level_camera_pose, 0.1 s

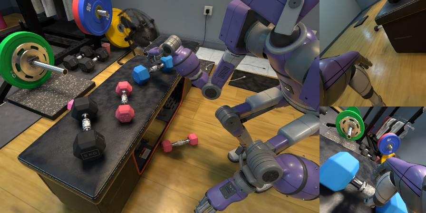R -29 558 977, -4 97 23, -63 -20 75, 50, tips 15 14 124, 21 79 125, 4 79 126, -13 80 122. L 176 662 264, 0 100 0, 94 0 35, 96, tips 15 12 123, 21 -106 124, 4 -106 125, -13 -107 122. Camera 1052, 0 66 75, 100 0 0
R493640494496597523437480575050t500500500i500500500m500500500r500500500 L544666316500600500594500535096t500500500i500500500m500500500r500500500

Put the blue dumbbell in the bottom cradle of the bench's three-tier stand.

R492645496496597523437479575050i500499500r500501500 L544665316
